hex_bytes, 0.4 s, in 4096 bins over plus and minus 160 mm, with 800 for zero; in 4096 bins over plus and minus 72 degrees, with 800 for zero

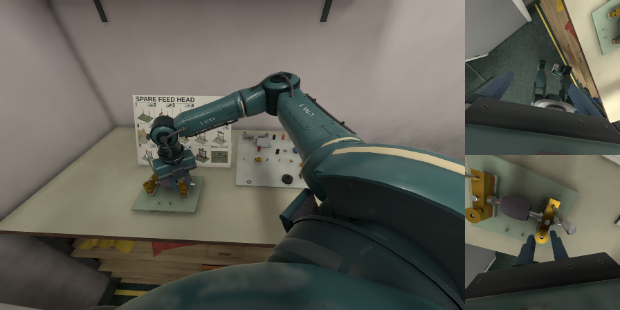R -169 411 332, 0 100 -1, 87 1 50, 31. L -316 166 1, 0 100 0, 74 0 67, 110. Base. Head -42 40. Camera 1330, 0 64 77, 100 0 0

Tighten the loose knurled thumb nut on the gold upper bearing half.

7FB8128057FC7F8586FFF800800800800800800000800800800800800
